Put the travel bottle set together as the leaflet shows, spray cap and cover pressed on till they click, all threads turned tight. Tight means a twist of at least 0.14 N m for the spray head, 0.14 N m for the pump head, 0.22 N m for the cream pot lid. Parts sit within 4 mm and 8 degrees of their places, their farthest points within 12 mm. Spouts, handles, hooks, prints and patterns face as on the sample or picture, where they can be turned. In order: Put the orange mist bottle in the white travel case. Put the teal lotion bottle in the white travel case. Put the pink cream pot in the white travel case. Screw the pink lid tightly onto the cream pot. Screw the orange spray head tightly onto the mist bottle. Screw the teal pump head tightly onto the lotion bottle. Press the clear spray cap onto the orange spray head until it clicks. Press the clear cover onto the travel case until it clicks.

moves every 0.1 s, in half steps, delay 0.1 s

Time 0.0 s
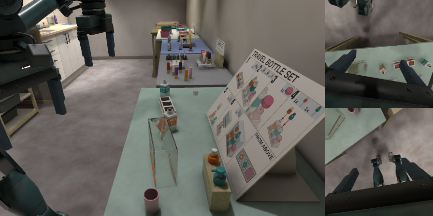C527 R441549332501600500466500406110e401504269 L452540412499600500535500594110e405491471

hold
B501501501
B503504504
B507509509
B510514514
B514518518
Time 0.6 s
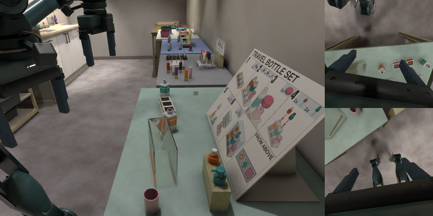C527 R444549335501600500468500405110e406504273 L454540416499600500533500594110e406491475

B517522522
B519525526
B521528529
B523531531
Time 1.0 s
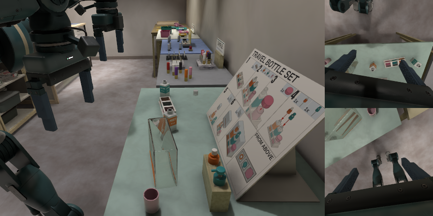C527 R456549350501600500474500403110e424504285 L460540431499600500526500596110e408491487

B525534534
B527536536
B528538538
B528539539
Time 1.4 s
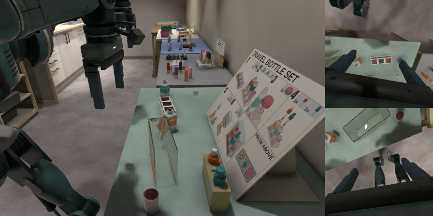C527 R472549372501600500485500401110e448504306 L467540453499600500516501599110e410491504

B528539539
B528538539
B528538538
B527537537
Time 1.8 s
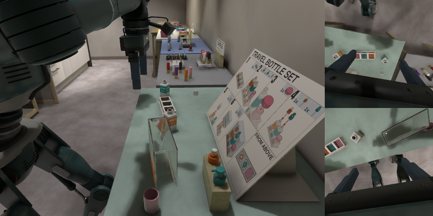C527 R485549396501600500495500400110e465504324 L472540477499600499506501600110e410491519

B525535535
B524532533
B522530530
B520527527
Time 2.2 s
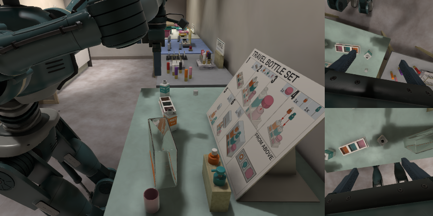C527 R496549423501600500506500400110e484504349 L474540501499600499495501600110e408491536

B518523524
B515519520
B512515516
B508511511
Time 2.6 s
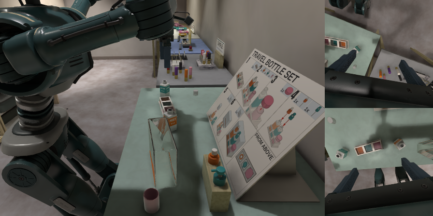C527 R502549441501600500513500401110e495504367 L474540518499600499487501599110e406491548

B505507507
hold
hold
R499502496500500500460
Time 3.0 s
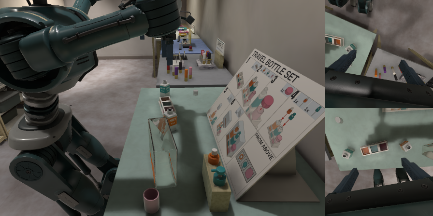C527 R503549447501600500516500401110e498504373 L474540523499600499485501599110e405491552

R500510488500498500460
R501524475500494500460
R504538456500488500460
R505548442500482500500
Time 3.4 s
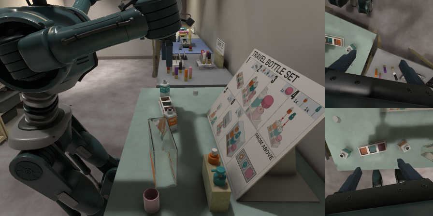C527 R503552444501600500518500402086e499506369 L474540523499600499485501599110e405491551

R505554432500476500500
R505556425500472500500
R503558424500470502500
R504560426498472502500
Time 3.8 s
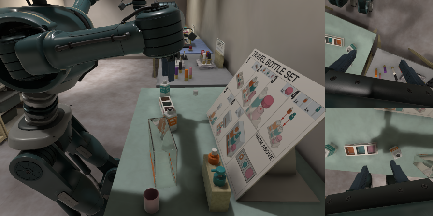C527 R505565428501600501537500407055e498515351 L474540523499600499485501599110e405491551

R503558434498476500500
R504556446500480500500
R503546463500488500500
R502532477498492500500
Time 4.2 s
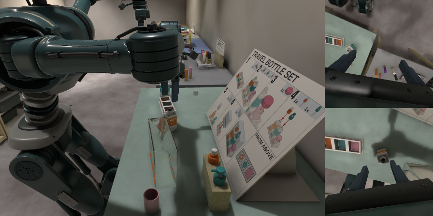C527 R505577415500600501552501415055e495522339 L474540523499600499485501599110e405491551

R500516492
hold
hold
hold
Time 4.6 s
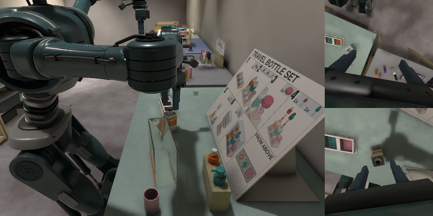C527 R505580413500600500554500416055e495523339 L474540523499600499485500599110e405491551

hold
hold
R500500502
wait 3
R500518502
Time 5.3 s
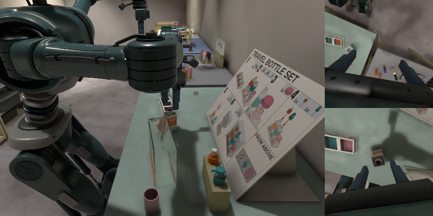C527 R505580413500600500554500416055e495523339 L474540523499600499485500599110e405491551

R500536502502498500500
R500546502e500516502
R500550500500500500500
R498542500
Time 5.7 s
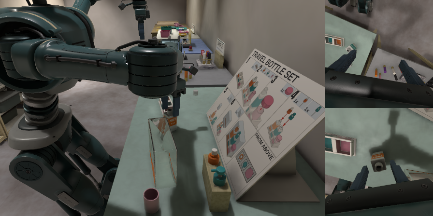C527 R505589414500600500555500416055e495526339 L474540523499600499485500599110e405491551

R500532500
R500516500
hold
hold
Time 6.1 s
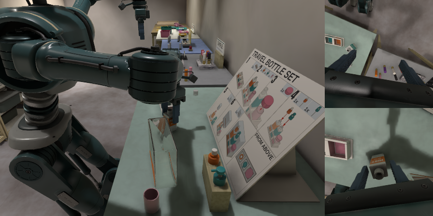C527 R505593414500600500555500416055e496529340 L474540523499600499485500599110e405491551

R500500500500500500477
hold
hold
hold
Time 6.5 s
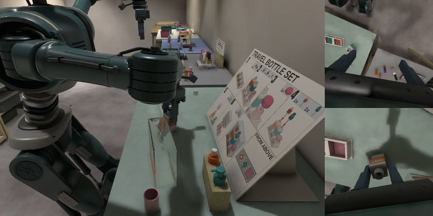C527 R505593414500600500555500416035e496529340 L474540523499600499485500599110e405491551

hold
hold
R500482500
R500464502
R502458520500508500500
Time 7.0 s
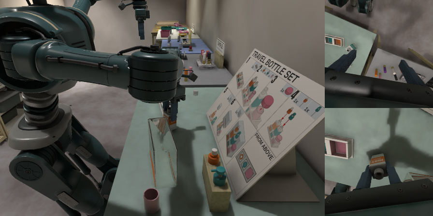C527 R505590414500600500555500416035e496527339 L474540523499600499485500599110e405491551

R502460542500514500500
R502462569500518500500
R497464588500522500506
R491474598500524500500
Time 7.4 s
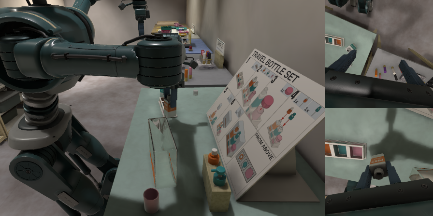C527 R506582425500600500545500411035e498524347 L474540523499600499485500599110e405491551

R486482603502526500500
R486496603502524500500
R486508603500522500500
R489516598500520500500
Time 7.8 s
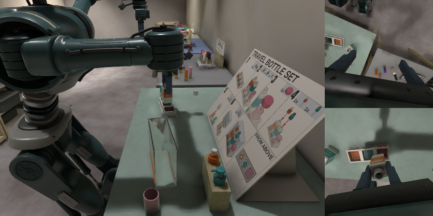C527 R503580447499600500528500404035e501523369 L474540523499600500485500599110e405491551

R493520587502516498500
R497518566502512498500
R499512545502510500500
R500506522
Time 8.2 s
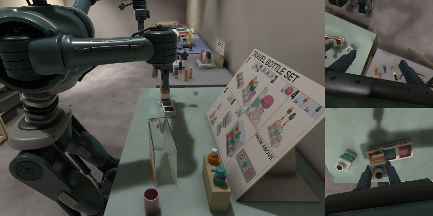C527 R501583464500600500516500401035e499525387 L474540523499600499485500599110e405491551

hold
R500500500
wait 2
R500504500
R502510500498498500500
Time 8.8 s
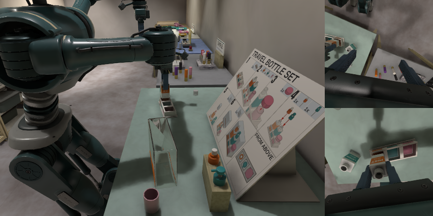C527 R501584466500600501515501401035e498526390 L474540523499600499485500599110e405491551

R502512500
R502510502
R502510502
R500512500
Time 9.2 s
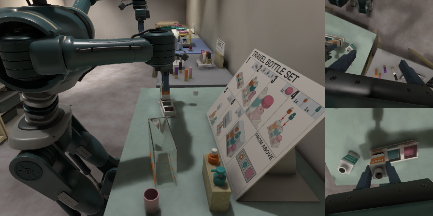C527 R502586466500600500516500401035e498527391 L474540523499600499485500599110e405491551

R500512498
R500512498
R500510500
R500510500
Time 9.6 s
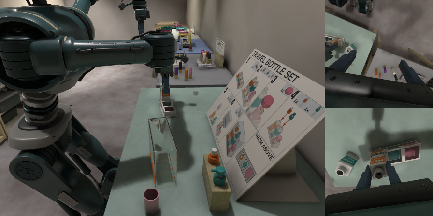C527 R502589466500600500516500401035e497528391 L474540523499600499485500599110e405491551

R500510500
R500512500
R500512500
R500510500
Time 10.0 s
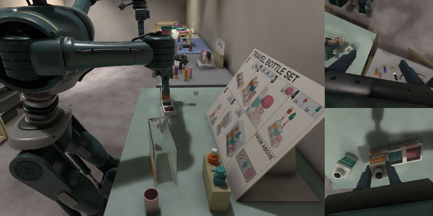C527 R502591466500600500516500401035e497529391 L474540523499600499485500599110e405491551

R500510500
R500510500
R500500500
hold
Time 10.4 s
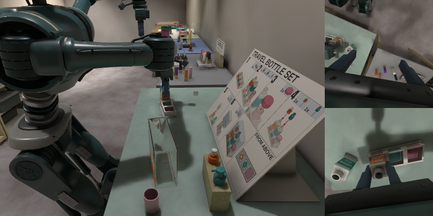C527 R502592466500600500516500401035e497530391 L474540523499600499485500599110e405491551

hold
hold
hold
hold
R500500502500500500517
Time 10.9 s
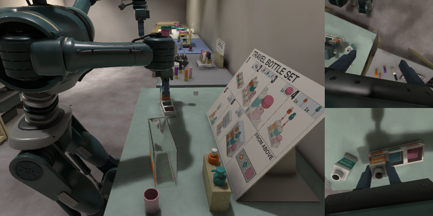C527 R502592466500600500516500401035e497530391 L474540523499600499485500599110e405491551

hold
hold
hold
hold
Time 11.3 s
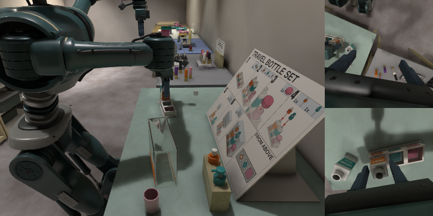C527 R502592466500600500516500401052e497530391 L474540523499600499485500599110e405491551

hold
R500496500
R500478500
R500458498
R499442496500502500500
R501438485500504500504
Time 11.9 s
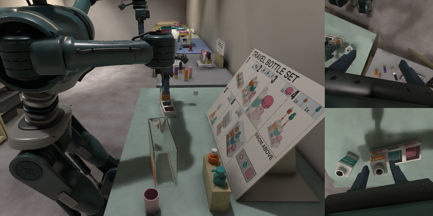C527 R502587466500600500516500401052e498527391 L474540523499600499485500599110e405491551

R503444463500510500500
R504456438500514500500
R504464416500514500500
R505468401500514500500
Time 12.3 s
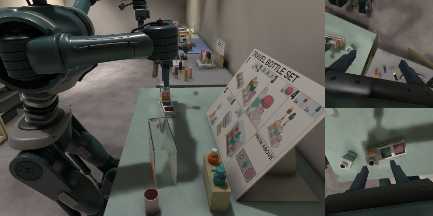C527 R502575456500600501508501400056e500520378 L474540523499600499485501599110e405491551

R504472395500516500500
R503476393498514500500
R505478393498514500500
R505480393498514502500
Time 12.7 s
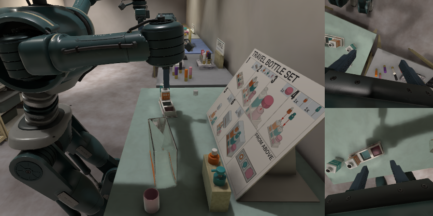C527 R503569436501600501499501400056e500518361 L474540523499600499485501599110e405491551

R503482393500514502500
R505484393500514500500
R505486393498514500500
R505486393498514500500
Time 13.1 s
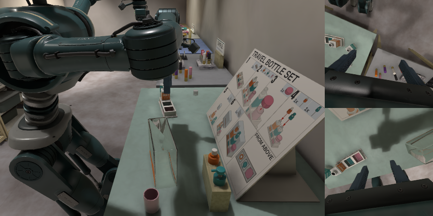C527 R504565410501600501487501401056e492518333 L474540523499600499485501599110e405491551

R505488393498514500500e443496407
R505488393498516500500
R507490393498518502500
R507492393500518502500
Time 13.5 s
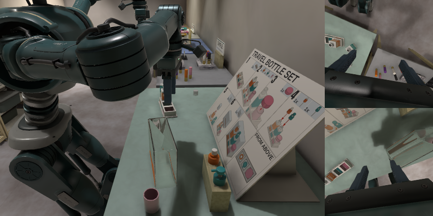C527 R505562387500600501475501403056e478518314 L474540523499600499485501599110e405491551

R507494393500520500500
R507496393498522500500
R509500392498526500500
R509504394498530500500
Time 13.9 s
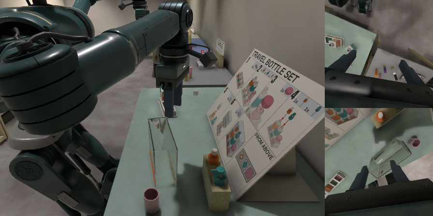C527 R506561366500600501462501407056e466520303 L474540523499600499485501599110e405491551

R508514396498540500500
R507524401498548500500
R499536423498552500500
R487546447498556498500
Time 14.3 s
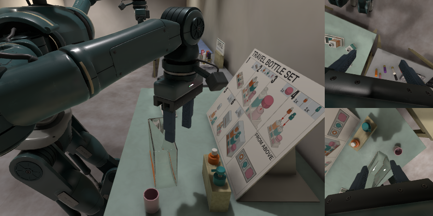C527 R508565341500600501433500425056e449523295 L474540523499600499485501599110e405491551

R467558470498562498500
R450564484500564500500
R438568488500560500500
R439562490500552500500
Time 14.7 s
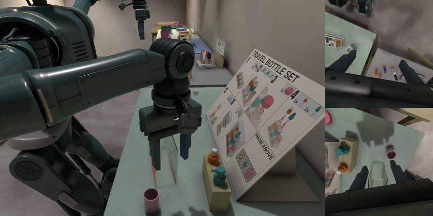C527 R502576335500600500409500458056e440524292 L474540523499600499485501599110e405491551

R454548487500538500500
R475534485500526500500
R490518490
hold
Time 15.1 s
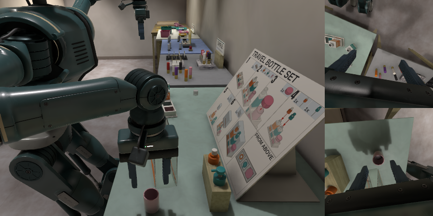C527 R492587333500600501401500487056e430524291 L474540523499600499485501599110e405491551

R500498500500500500500
hold
hold
L500500502
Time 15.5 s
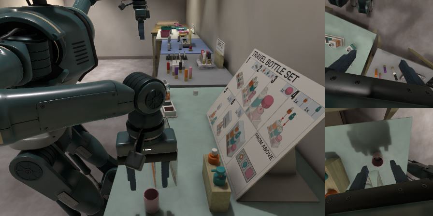C527 R492587332500600501401500489056e429524291 L474540523499600499485500599110e405491551

L499502504498498498500
L498504509498496498500
L495508513496496499500e487512505
L495512517493494497500e481514506
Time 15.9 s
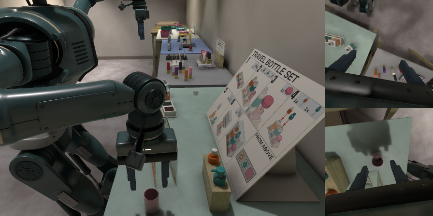C527 R492587332500600501401500489056e429524291 L474541525500600497483503599110e403493552

Re500508500 L494514520493494495500e479524508
L494518522491494496500e480532510
R500500500 L494522522489494498500e480534510
L496526519489494496500e482538510
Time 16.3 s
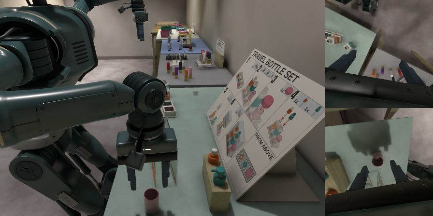C527 R492587332500600501401500489056e429525291 L472544528503600491479509597110e400498554

L498532513487494496500e484550513
L502536508487496496500e488552513
L505542503485500497500
L511544494485502495500e502560510
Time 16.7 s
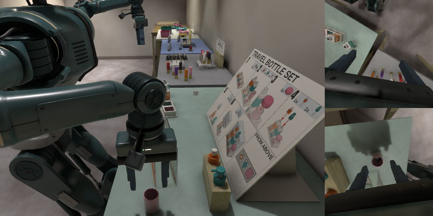C527 R492587332500600501401500489056e429525291 L472553531506598480476521595110e396511557

L517546484483506495500e512562510
L522546475485510495500e520558510
L527544464487512496500e532560508
L532542455487516496500e542556504
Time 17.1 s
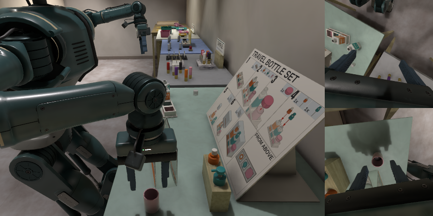C527 R492587332500600501401500489056e429525291 L476562527508595470482531593110e398521558

L536540448489520496500e549544502
L537534442493522497500e555536499
L540526433497524496500e566532495
L540524433499528496500e568520493
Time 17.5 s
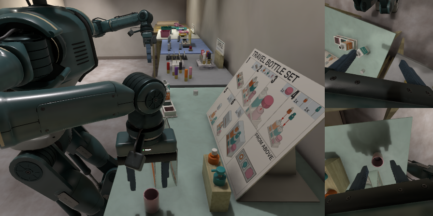C527 R492587332500600501401500489056e429525291 L485570513504592462499538592110e413533558

L536522434503528495500e573512487
L535514438507528496500e569500488
L531512441509528496500e570490484
L528508447513528495500e566482483
